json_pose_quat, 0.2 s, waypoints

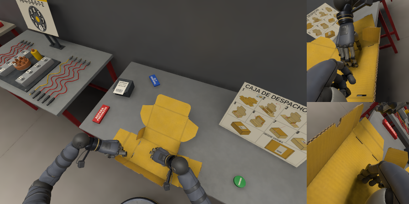R 477 6 816, 18 1 -98, 1 100 1, 84, tips 13 -3 124, 19 96 125, 4 96 125, -13 98 122, -28 96 107. L 384 205 880, -1 -23 -97, -45 87 -20, 26, tips 16 -18 106, 16 -75 107, 6 -43 74, -10 -40 66, -21 -39 60. Base. Camera 315 -111 1702, 46 31 -83, 45 -89 -8
{"right": {"position": [0.477, 0.006, 0.816], "rotation": [0.092, 0.003, 0.996, 0.007], "gripper": 0.084, "thumb": [0.013, -0.003, 0.124], "index": [0.019, 0.096, 0.125], "middle": [0.004, 0.096, 0.125], "ring": [-0.013, 0.098, 0.122], "little": [-0.028, 0.096, 0.107]}, "left": {"position": [0.384, 0.205, 0.880], "rotation": [0.032, 0.230, -0.966, 0.112], "gripper": 0.026, "thumb": [0.016, -0.018, 0.106], "index": [0.016, -0.075, 0.107], "middle": [0.006, -0.043, 0.074], "ring": [-0.010, -0.040, 0.066], "little": [-0.021, -0.039, 0.060]}, "base": [0.000, 0.000, 0.000]}

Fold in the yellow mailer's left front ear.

{"right": {"position": [0.477, 0.003, 0.803], "rotation": [0.087, 0.003, 0.996, 0.001], "gripper": 0.082, "thumb": [0.015, 0.000, 0.125], "index": [0.021, 0.096, 0.126], "middle": [0.004, 0.095, 0.125], "ring": [-0.013, 0.097, 0.122], "little": [-0.028, 0.098, 0.106]}, "left": {"position": [0.364, 0.200, 0.840], "rotation": [0.093, 0.348, -0.923, 0.132], "thumb": [0.016, -0.019, 0.106], "middle": [0.006, -0.043, 0.075], "little": [-0.021, -0.039, 0.059]}}
